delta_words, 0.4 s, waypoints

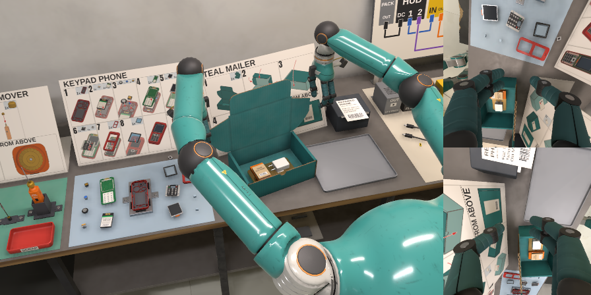R 260 912 1160, -1 100 -1, 38 0 -92, 42, tips 0 -30 145, 12 29 146, -12 29 146. L -128 906 997, 0 100 -2, -39 2 92, 42, tips 0 30 145, 12 -29 146, -12 -29 146. Base. Camera 1096, -4 69 72, 100 6 0

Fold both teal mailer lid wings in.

R left 9 up 3 near 3 tipaway 1 close 10t500505500i500496500m500495500 L right 10 away 4 close 8t500496500i500504500m500504500 B500500500
